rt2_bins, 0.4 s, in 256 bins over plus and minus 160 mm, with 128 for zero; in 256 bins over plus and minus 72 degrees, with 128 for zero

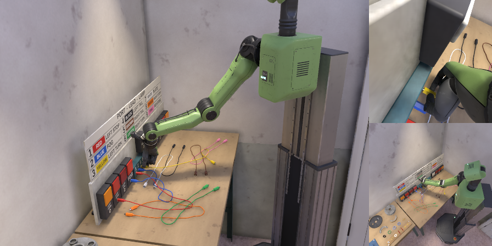R 536 -393 42, 39 19 -90, -55 -74 -39, 1, tips 18 36 106, 18 57 109, 7 45 63, -10 43 56. Base. Camera 927 1008 877, -37 -84 -39, -91 42 -4

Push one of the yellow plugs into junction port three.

0 130 127 128 128 128 128 255 128 128 128 128 128 128 128 128 128 128 128 128 128 128 128
